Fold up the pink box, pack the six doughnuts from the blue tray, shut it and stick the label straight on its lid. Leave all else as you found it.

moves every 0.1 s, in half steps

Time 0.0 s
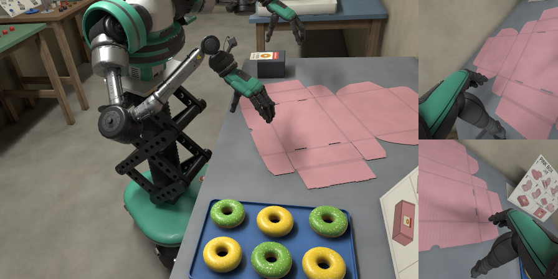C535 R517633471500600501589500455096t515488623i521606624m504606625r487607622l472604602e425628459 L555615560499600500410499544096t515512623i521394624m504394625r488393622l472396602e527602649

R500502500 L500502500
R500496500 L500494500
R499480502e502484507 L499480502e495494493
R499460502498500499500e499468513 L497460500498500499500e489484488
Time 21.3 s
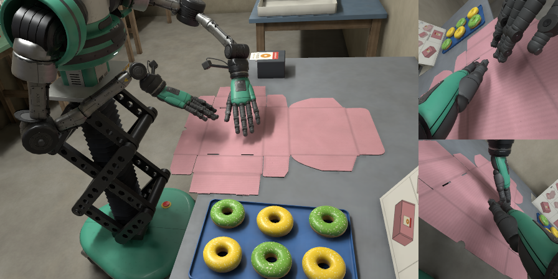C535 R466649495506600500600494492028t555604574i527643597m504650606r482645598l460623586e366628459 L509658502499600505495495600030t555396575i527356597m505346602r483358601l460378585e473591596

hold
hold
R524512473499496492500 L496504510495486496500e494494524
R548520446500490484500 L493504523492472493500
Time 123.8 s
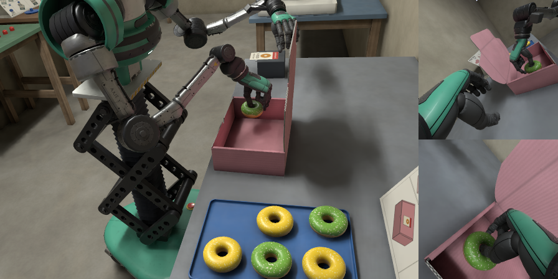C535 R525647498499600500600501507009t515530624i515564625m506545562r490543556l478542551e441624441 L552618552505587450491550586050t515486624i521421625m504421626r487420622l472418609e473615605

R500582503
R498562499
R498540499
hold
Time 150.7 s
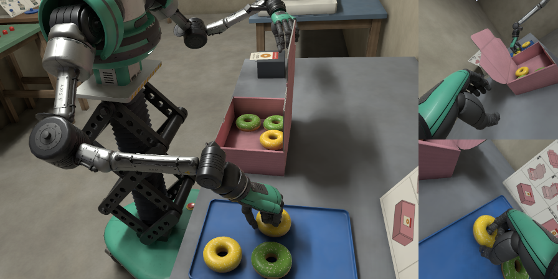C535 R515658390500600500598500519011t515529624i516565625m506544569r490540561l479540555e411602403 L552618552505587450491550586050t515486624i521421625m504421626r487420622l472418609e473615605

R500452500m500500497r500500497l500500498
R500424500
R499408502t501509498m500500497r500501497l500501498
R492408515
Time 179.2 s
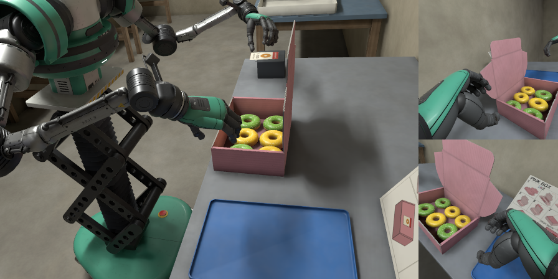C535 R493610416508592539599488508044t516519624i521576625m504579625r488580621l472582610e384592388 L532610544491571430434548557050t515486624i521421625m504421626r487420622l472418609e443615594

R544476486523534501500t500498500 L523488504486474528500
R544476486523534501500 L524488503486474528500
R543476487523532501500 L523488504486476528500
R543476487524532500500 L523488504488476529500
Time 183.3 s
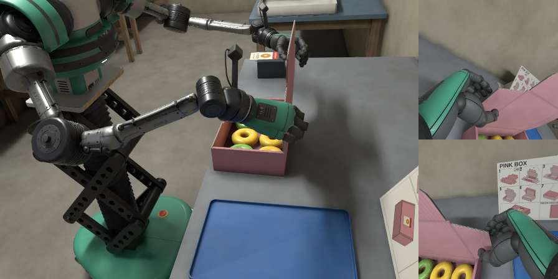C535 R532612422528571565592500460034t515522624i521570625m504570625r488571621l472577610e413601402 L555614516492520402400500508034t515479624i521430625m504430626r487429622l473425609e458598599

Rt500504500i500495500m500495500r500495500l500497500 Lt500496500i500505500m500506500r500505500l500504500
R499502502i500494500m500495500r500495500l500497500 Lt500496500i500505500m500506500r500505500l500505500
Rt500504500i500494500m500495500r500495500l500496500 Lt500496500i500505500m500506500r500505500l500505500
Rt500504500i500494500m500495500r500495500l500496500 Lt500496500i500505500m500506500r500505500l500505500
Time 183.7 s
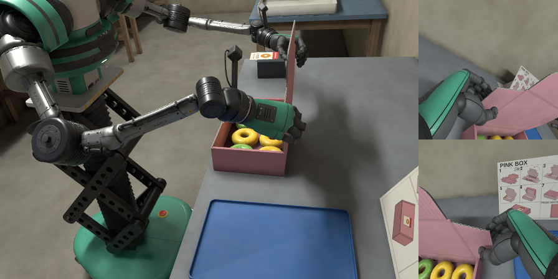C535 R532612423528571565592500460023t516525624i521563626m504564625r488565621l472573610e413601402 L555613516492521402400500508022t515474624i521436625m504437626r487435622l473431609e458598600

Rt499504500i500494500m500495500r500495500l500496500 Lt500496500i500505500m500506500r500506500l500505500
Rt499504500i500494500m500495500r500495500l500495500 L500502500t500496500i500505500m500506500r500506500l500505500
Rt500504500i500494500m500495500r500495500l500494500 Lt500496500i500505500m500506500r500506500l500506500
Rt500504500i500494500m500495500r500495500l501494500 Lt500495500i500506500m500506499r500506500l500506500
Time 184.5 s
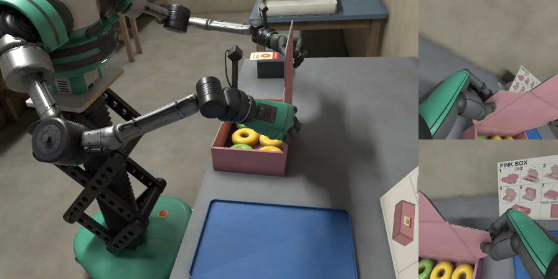C535 R532612422528571565592500460002t515535625i521551626m504552626r488552622l472559609e413601402 L555614516492521402400500508003t515464625i521448626m504444625r487447622l473445610e458598599

R496502502500516500500t501514495i500490496m500497498r500495500l500490500 L494502500502484501500t501493498i500506498m500502500r501502499l500505500
R492502503500530500500t503528487i499483492m500493495r500496500 L489502501502470501500t502479491i499514494m500506498r501503499
R488500505500538500500t505536481i498480490m501490495 L483502501500462500500t504468483i498521490m501509496r501506498
R486500507500542500500r501493496 L481500497498460499500t505465481i497522489m501508496r501507497
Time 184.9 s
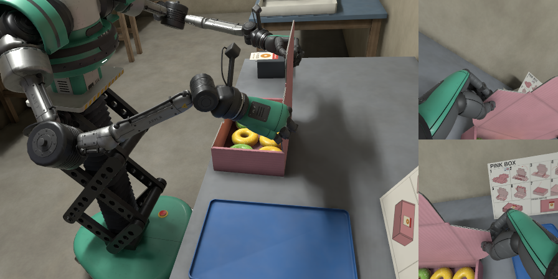C535 R531612423539571559584500445000t514538624i520549625m504552625r487550623l472549610e409604402 L554614516509521403400500491000t515461624i522449626m504447624r488446622l472450610e455595606

R486502507500542500500i498479490m501489495r502491495 L480500498497460500500t505465481i497523488m501509495l500501500e515420537
R486502509501542498500m500488494 L480502501497458500500i497524488m500509496r501507497e516434525
R482502514501542498500 L477504501500458500500
R478502518501544498500 L473502497502458501500m500508496
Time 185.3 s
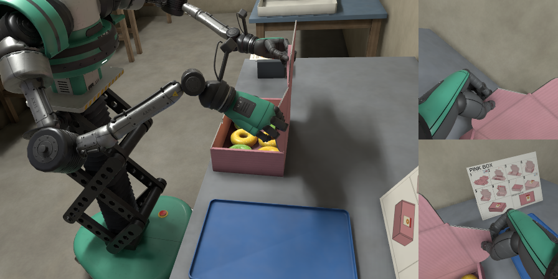C535 R528612424554571545564500423000t515537624i522548625m506551625r487549622l472549609e407609405 L551613516536520409407501463000t515461624i521449626m504448624r488447622l473451610e457583611

R477502523501544498500 L471502493500458503500
R478502526501542498500e508524534 L470504489499458502500
R475504534504542495500e507524538 L461504481500458500500e511536467
R472506544505540491500 L453504472500458500500
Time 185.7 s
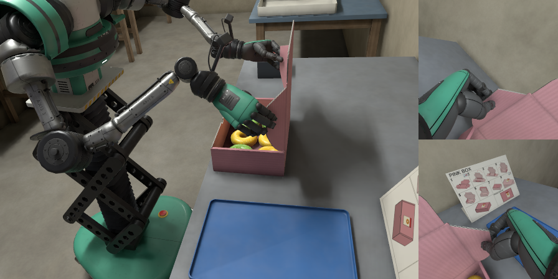C535 R524612428566570528539499408000t515538624i522548625m506551625r487549622l472549609e407614412 L545613516561520423421501438000t515460624i521449626m504448624r488447622l473451610e459586608

R474508557505540488500 L449506461499458502500
R479508564505538488500 L452508452499460502500
R482512569504536490500i497478489m499492496r501495497 L451510446499464502500
R483516565502532491500 L454514449499468502500
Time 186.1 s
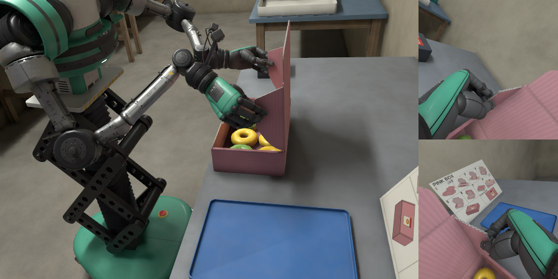C535 R519613438577563510513500401000t517537624i521550625m506549624r488543619l472549609e409620424 L536614509580520443442500419000t516461624i522449626m504448624r488449621l473451610e462596595

R489514546501520496500t504535481i497476488r500500501 L469512462500480500500
R496508526 Lr500502499
Ri498476488m499494496r500500501
L498504490500504503500
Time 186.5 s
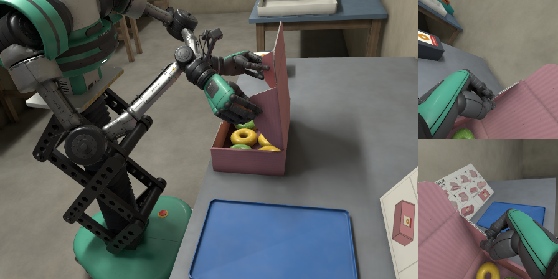C535 R518614442579561501502500400000t518537624i521551626m506549624r488543620l472549609e411622430 L533615506586520452451501413000t516461624i522448626m504448624r488451620l473451610e463601587

hold
Rt502534482m500495498
hold
R491514513502492501500t501528487i498479490m500497499r500501500 L488510489500508503500t502471486i497522490m501506497r500500501
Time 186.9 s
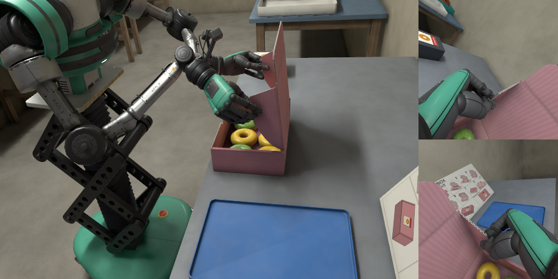C535 R518614442579561501502499400000t518538624i521552626m505549624r488543620l472549609e411622430 L533615506586520453451500413000t516461624i522448626m504448624r488450620l473451610e463601587

R472530520503488503500t500523490i498481492m500499499e468508485 L473522492500512503500t501476489i498519492m501504498r500499501
R458546524503488503500t499519492i498483493m500499499r500502501 L460532494500512503500t500479491i498517493m500504498
R453558523502490504500t497516494i498483494m499500500 L460538497500510503500t501482493i499517493m500504498r500501500
R457564518t495514495i495484494m499501501 L464542498t502485494i501516494
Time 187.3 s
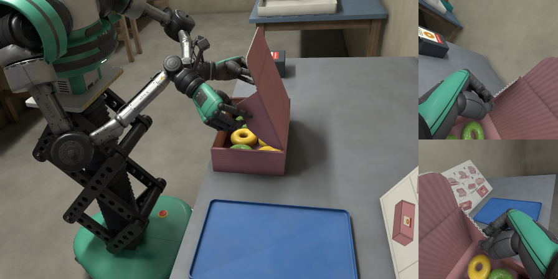C535 R509621444579561504505500400000t522536624i529552626m504549624r488544621l472549609e403624427 L525621507584520449448500415000t513462624i517447626m504447625r488450622l473451610e461602590

R463568515t493514495m500499500 L467548501t503485495i503515495m500503498r500502499
R474560512t494514495i492485494 L473548503500506503500t503485495r500502499
R488540508t494511496i495485494 L478546504t503486495i501514495m500502499
R498522506i495486495 L483536501t502487496m500501500
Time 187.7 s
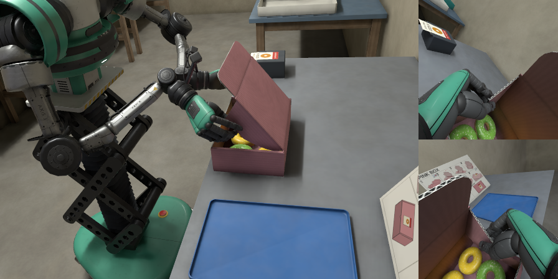C535 R504629446579561505506501400000t518535624i524552626m504548624r488544621l472549609e395626426 L520629509583521448447500415000t515462624i521446626m504448624r488452621l473451610e457605592

Rt496512496m500501500 L490522496
hold
hold
Rt500509497i500491497 Lt501484494i499517493
Rt500503499i500497499 L500506494t503473488i498523490m501505498r501502499
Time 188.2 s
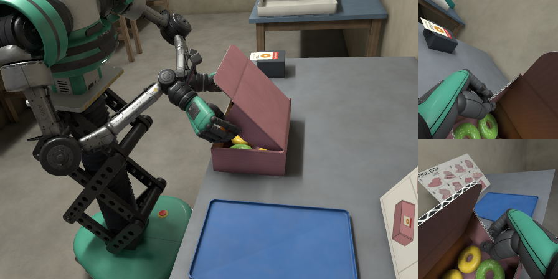C535 R504630446579561506507501400000t516536624i520552626m504549624r488544621l472549609e395626426 L519631509583521448447500415000t515462624i521447626m504448624r488452621l473451610e456606592

Rt500499500i500501500 Lt504464481i498528486m501507496r501503499
R500504503t500499500i500501500m500501500r500502500l500502500 Li497528486
Rt500498500i500503501m500502500r500503500l500503500
Rt500498500i500504501m500503500r500503500l500504500 Li497529485m500508496
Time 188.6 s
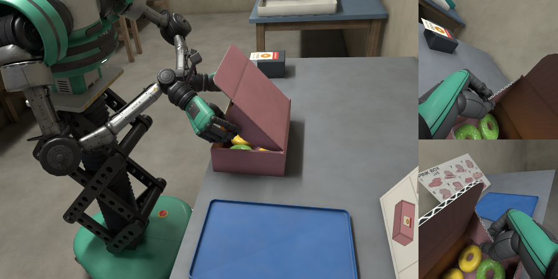C535 R504629446579562506507501400004t516533624i520555627m504550624r488547621l472551609e395626426 L519631509583521448447500415000t515460624i521447627m504447624r489455620l473451610e456606592

Rt499495500i500508500m500508501r500508500l500506500
Rt499490500i500515498m500513501r500516501l500517500
Rt499486500i500520495m500515501r500519501l500521500
Rt500484500i501526495m500516501r500519501l500518500
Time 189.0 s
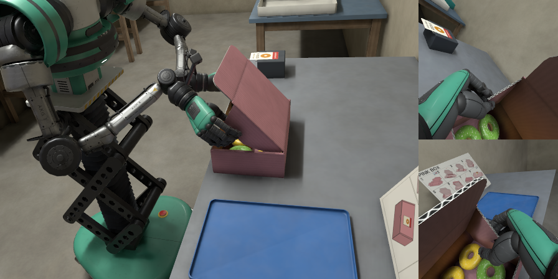C535 R504630446578562506508501400033t515521625i520573624m504566625r488564621l472570610e395626426 L519631509583521448447500415000t514460624i521447626m504447624r489455620l473451610e456606592

Rt500487500i501517498m500519500r499518500l500513500
Rt500493500i501505502m500516500r499514500l501510500
Rt500499500i500496503
Ri500495502m500501500r500503500
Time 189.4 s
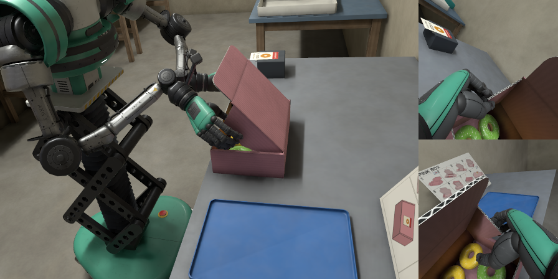C535 R504630446578562507508501400056t515512625i521582625m504584625r487581622l473582610e395626426 L519631509583521448447500415000t514460624i521447626m504447624r489455620l473451610e456606592

hold
R498500499m500497500
R493496499e499498492
R474482499e489496485
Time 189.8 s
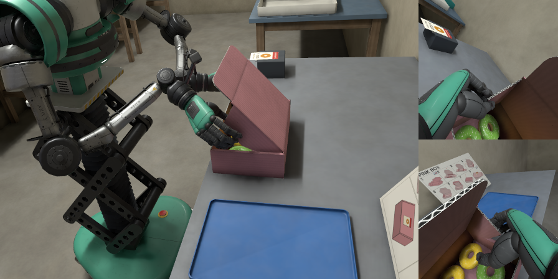C535 R503629446578562507508501400053t515513625i521581625m504581625r488581622l473582610e395626426 L519631509583521448447500415000t514460624i521447626m504447624r489455620l473451610e456606592

R460470497e479496481
R457460494496492502500 Lt506467482
R467460489489482504500
R488466487483474507500
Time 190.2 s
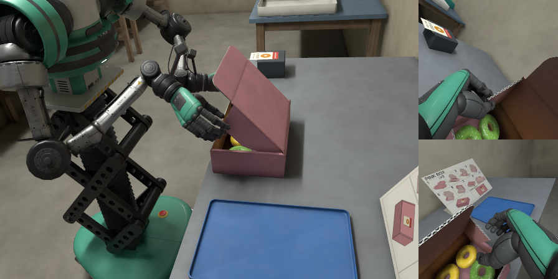C535 R496621445576564510516496401053t515513625i521581625m504580625r488581622l473582610e390624420 L519631509583521448447500415000t515460624i521447626m504447624r489455620l473451610e456606592

R506474484482470508500
R516478485481466510500
R516480485479464508500e501464445
R515480486479464508500e501460445
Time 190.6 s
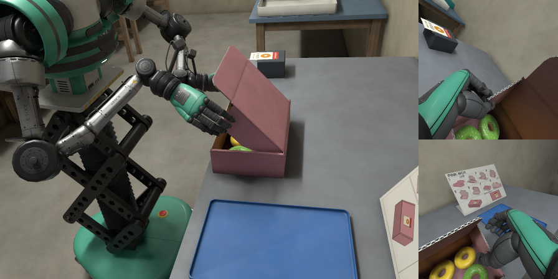C535 R498617442569570517539484409053t515513625i521581625m504580625r488581622l473582610e390618411 L519631509583521448447500415000t515460624i521447626m504447624r489455620l473451610e456606592

R513480485481466507500e500458449
R512480486482466508500
R509482487481464510500
R506480487479464508500
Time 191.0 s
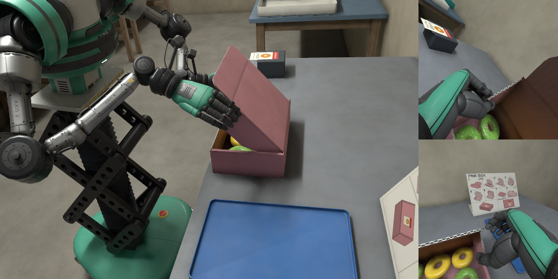C535 R500613440560577523561476424053t515513625i521581625m504580625r488581622l473582610e390610401 L519631509583521448447500415000t515460624i521447626m504447624r489455620l473451610e456606592

R502480489479466508500
R499482489479466508500
R498482490481466510500 Li497529484
R496482489481464510500
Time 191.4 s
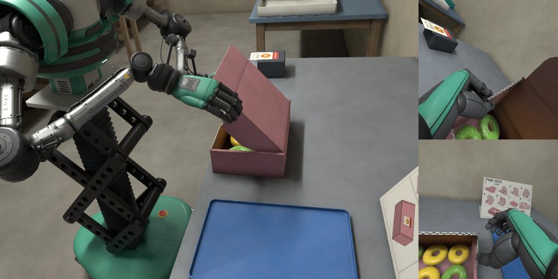C535 R500609438549584525578471445053t515513625i521581625m504580625r488581622l473582610e388600393 L519631509583521448447500415000t515460624i521447626m504447624r489455620l473451610e456606592

R495480490482464508500
R494480489481466507500e491442468
R492482491479466508500
R489482491479466508500
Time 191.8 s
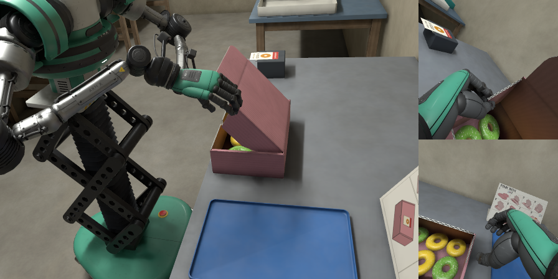C535 R498605436538590523590469470053t515513625i521581625m504580625r488581622l473582610e387589387 L519631509583521448447500415000t515460624i521447626m504447624r489455620l473451610e456606592

R488482492481464510500
R488482492481464510500
R488482492481466510500
R488482492481466510500
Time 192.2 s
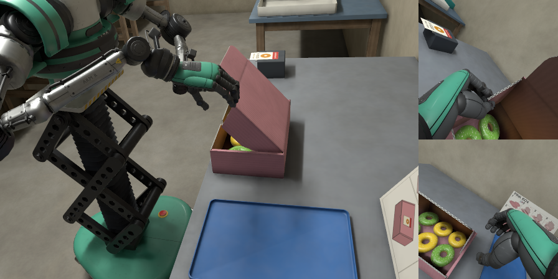C535 R495601434527595518596473497053t515513625i521581625m504580625r488581622l473582610e386581384 L519631509583521448447500415000t515460624i521447626m504447624r489455620l473451610e456606592

R488482492481466510500
R488482492479464508500
R488484492479464508500
R488484492482466508500
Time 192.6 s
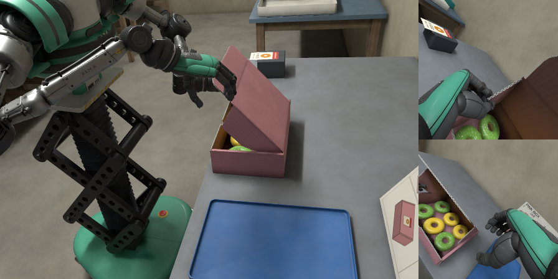C535 R492597433518598510595480525053t515513625i521581625m504580625r488581622l473582610e388578383 L519631509583521448447500415000t515460624i521447626m504447624r489455620l473451610e456606592

R490484494483470507500
R493490496488480505500
Lt506467483i497530484
R500502500
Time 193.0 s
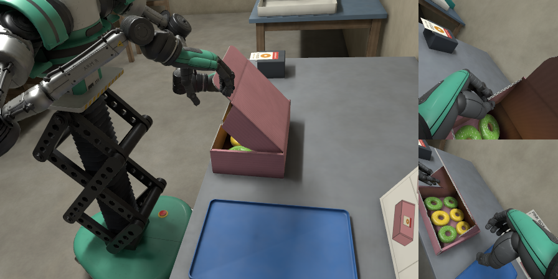C535 R491595432514599505592485537053t515513625i521581625m504580625r488581622l473582610e390578383 L519631509583521448447500415000t515460624i521447626m504447624r489455620l473451610e456606592

hold
R500502500
R508490512502508501500
R525468535502520504500
R542450558501530508500
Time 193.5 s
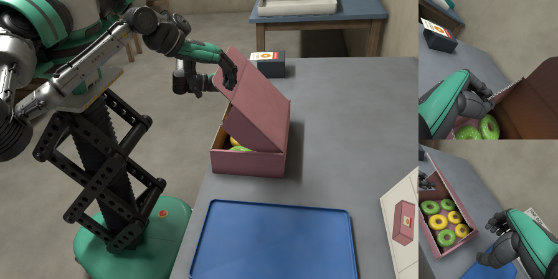C535 R494591436513599505595486529053t515513625i521581625m504580625r488581622l473582610e396579384 L519631509583521448447500415000t515460624i521447626m504447624r489455620l473451610e456606592

R553444576499536510500
R555456591499538510500
R555474604499538507500
R552494610499534507500
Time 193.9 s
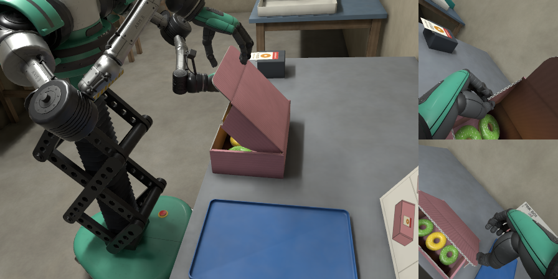C535 R504583455507600501600493503053t515513625i521581625m504580625r488581622l473582610e423580396 L519631509583521448447500415000t515460624i521447626m504447624r489455620l473451610e456606592

R551504612499532507500
R550510610499530507500e592478595
R550512610500530506500e582474601
R541522605500524506500e564482597
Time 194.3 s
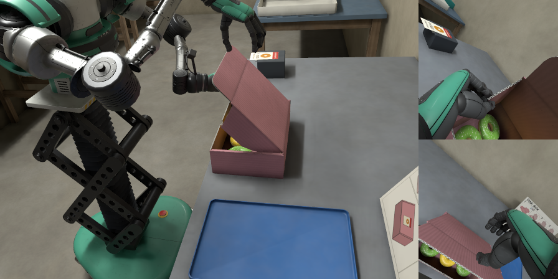C535 R514585477501600500598499482053t515513625i521581625m504580625r488581622l473582610e443576416 L519631509583521448447500415000t515460624i521447626m504447624r489455620l473451610e456606592

R528536599500516503500e545494585 Lt506468483i497531483m501507497
R510548583500508500500e526490552
R491552564e511484521
R473556543e500492497
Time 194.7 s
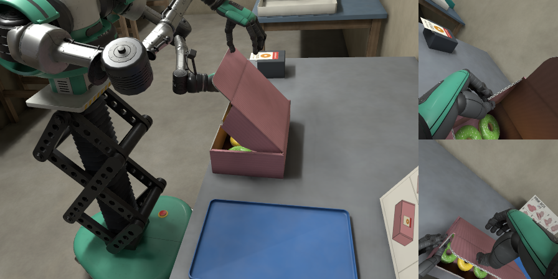C535 R515594493500600500597499477052t515514625i521581625m504580625r488581622l473582610e449573428 L519631509583521448447500415000t515460624i521448626m504447624r489455620l473451610e456606592

R460556524500500494500e492512485
R457560513498500487500e486528480
R462564509496500478500t501497500e482536478
R473568506494500471500e480534480
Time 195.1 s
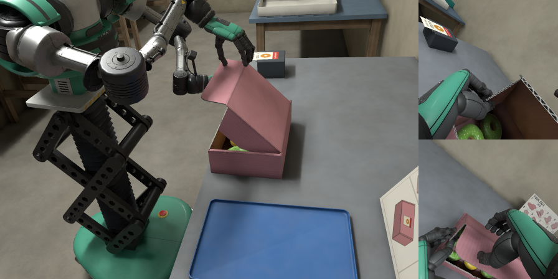C535 R508604496512599498597488477050t514516624i521581625m504580625r488581622l473582610e447577424 L519632508582522448446500416000t514461624i521448626m504448624r489455620l473451610e456606592

R487570502492500466500t501496500
R507566498491500471500t502495500
R525558493495500482500t501494500e486534498
R535550491
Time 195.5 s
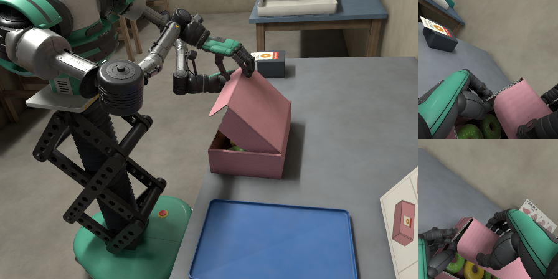C535 R511614495528596494593471478056t514511624i521583625m504582625r488581622l473582610e444583423 L519632508582522447446500416000t514461624i521448626m504448624r489455620l473451610e456606592

R537544488500500506500t502498501i500497500
R531532490501498508500t501505500i500498500m500499500r500496500l500497500 Lt508467483
R517520493502500507500t501511500i500496500
R505512497t500512500i500497500
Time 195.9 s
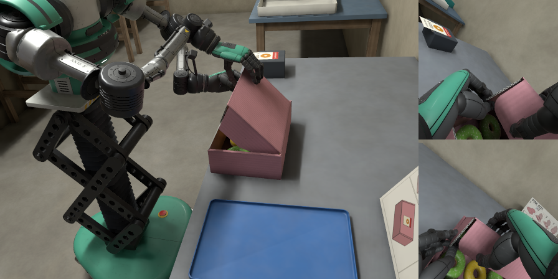C535 R516618494524597495594475478056t515512624i521582625m504582625r488579622l473580610e444584424 L519631508582522448446500416000t514461624i521448626m504448624r489455620l473451610e456606592

Ri500496500m500498500r500499500
Rt500508500
Rm500497500
Lt506475488i498524488m500505497
Lt502491497i499508497m500502499
Rm500498500 Lt500501500i500499500m500499500r500499500l500499500
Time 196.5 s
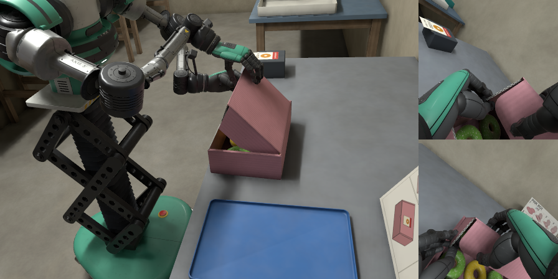C535 R516618494525597495594474478054t514513625i521582625m504582625r487580622l473580610e444585424 L519631508582521447446500416000t514461624i521448626m504447624r489455620l473451610e456606592

Lt500501500i500499500m500499500r500498500l500498500
L497502500t501501500i500499500m500498500r500497500l500497500
R500510497 Lt501502500i500499500m500498500r500497500l500497500
Lt501505500i500491501m500494500r500492501l499493500
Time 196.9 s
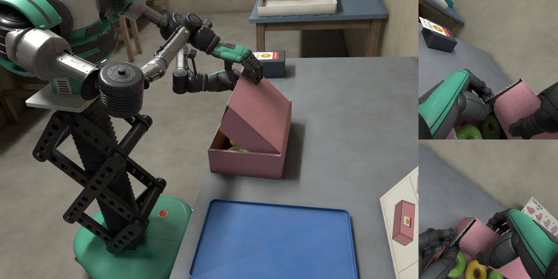C535 R515618494525597495594475478054t514513625i521582625m504582625r488579622l473580610e444585424 L519631508582521447446500416004t514464624i521445627m504445625r489452620l473448610e456606592

Lt500511500i500490497m500489500r500487501l500483500
Rt500506499 Lt500515500i500483499m500486500r499483501
Rt500505499i500498500 Lt500511500i500488499m500488501l500486500
L500504500r499489501l500491499
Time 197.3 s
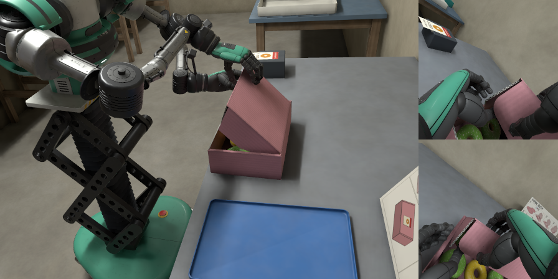C535 R515618494525597495594475478054t514513624i521582625m504582625r488579622l473580610e444585424 L519631508582522447446500416033t514477624i521429626m504430625r488435621l473431610e456606592

Rm500499500 Li500499500r500492501
Rt500507500i500497500
Rm500498500 Ll500499500
hold
L499502502
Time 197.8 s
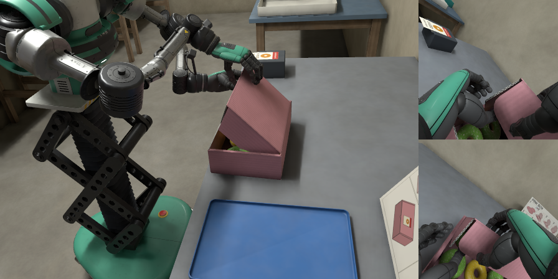C535 R515618494525597495594475478054t514513624i521582625m504582625r488579622l473580610e444585424 L519631508582522447446500416036t515479624i521428626m504428625r488427622l473425609e456606592

L493500505
L478496516
L465490531
L478480555e486470555
